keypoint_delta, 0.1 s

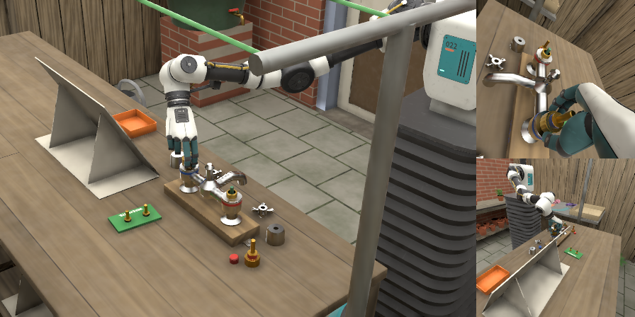R -112 826 1386, 0 100 0, 21 0 -98, 32, tips 16 23 124, 24 71 125, 6 70 125, -10 40 57, -22 40 52. Base. Camera 949, 1 51 86, 100 -2 0

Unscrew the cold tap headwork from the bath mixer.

R500500500500500506504501495t500497500i500503500m500503500r500500500l501500500 B500500500
